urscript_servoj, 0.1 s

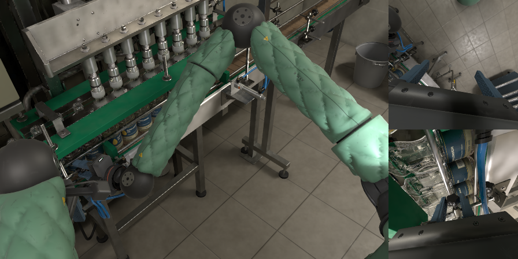R joints -52 133 34 114 18 -73 35, 884 -410 987, 87 -44 -21, -16 16 -97, 29. L joints 116 20 -92 86 -66 98 -112, 766 -57 1189, 0 0 -100, 0 100 0, 110. Torso joints 537. Camera 515 264 1770, 4 -72 -69, -100 0 -5
servoj([-0.9081, 2.3264, 0.5966, 1.9940, 0.3196, -1.2732, 0.6075]) # right
rq_move(189) # right
servoj([2.0295, 0.3430, -1.6013, 1.5080, -1.1523, 1.7155, -1.9515]) # left
rq_move(0) # left
set_torso([0.537])

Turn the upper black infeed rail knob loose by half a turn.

servoj([-0.9056, 2.3244, 0.5981, 1.9942, 0.3319, -1.2653, 0.6041]) # right
rq_move(255) # right
